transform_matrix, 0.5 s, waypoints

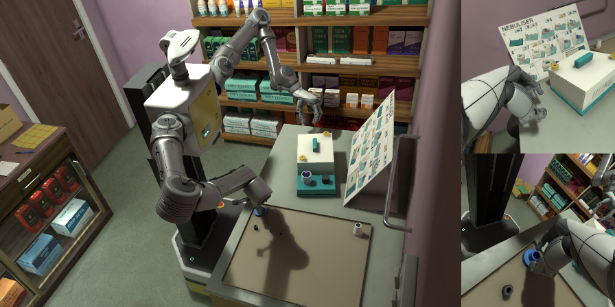R 379 -195 38, 0 0 -100, -39 92 0, 16, tips 15 28 134, 17 73 135, 7 47 80, -11 44 71. L 462 288 110, 9 -36 -93, -99 3 -11, 31, tips 15 -27 134, 26 -74 135, 7 -74 135, -11 -44 71. Base. Camera 832 -1061 1168, -39 65 -65, 91 37 -18
right matrix: -0.920 -0.393 -0.001 0.379 -0.393 0.920 0.000 -0.195 0.001 0.001 -1.000 0.038; gripper: 0.016; thumb: 0.015 0.028 0.134; index: 0.017 0.073 0.135; middle: 0.007 0.047 0.080; ring: -0.011 0.044 0.071
left matrix: -0.068 -0.993 0.093 0.462 -0.931 0.029 -0.364 0.288 0.359 -0.111 -0.927 0.110; gripper: 0.031; thumb: 0.015 -0.027 0.134; index: 0.026 -0.074 0.135; middle: 0.007 -0.074 0.135; ring: -0.011 -0.044 0.071
base: 0.000 0.000 0.000

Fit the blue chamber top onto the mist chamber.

right matrix: -0.916 -0.402 -0.001 0.379 -0.402 0.916 0.000 -0.195 0.001 0.000 -1.000 0.034; gripper: 0.008; thumb: 0.016 0.033 0.134; index: 0.017 0.067 0.135; middle: 0.006 0.047 0.080; ring: -0.011 0.044 0.070
